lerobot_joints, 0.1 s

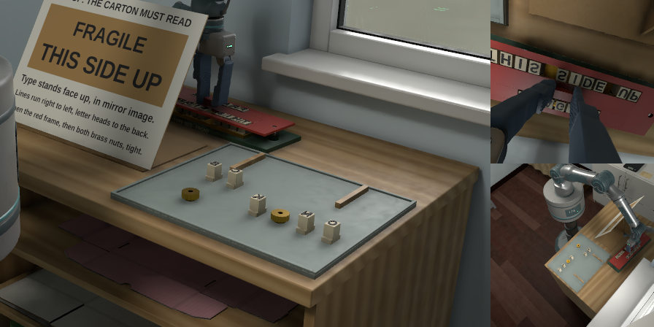R joints -19 68 67 1 45 5, 683 223 52, 0 1 -100, -24 97 1, 29. Torso joints 349. Base. Camera -241 -1151 576, 56 74 -37, 81 -58 6
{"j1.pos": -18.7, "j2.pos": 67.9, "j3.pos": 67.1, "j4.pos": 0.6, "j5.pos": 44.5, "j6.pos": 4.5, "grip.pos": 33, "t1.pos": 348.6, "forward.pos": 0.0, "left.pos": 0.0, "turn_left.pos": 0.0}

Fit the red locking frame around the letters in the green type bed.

{"j1.pos": -18.7, "j2.pos": 68.4, "j3.pos": 66.9, "j4.pos": 0.6, "j5.pos": 44.3, "j6.pos": 4.5, "grip.pos": 25, "t1.pos": 348.7, "forward.pos": 0.0, "left.pos": 0.0, "turn_left.pos": 0.0}
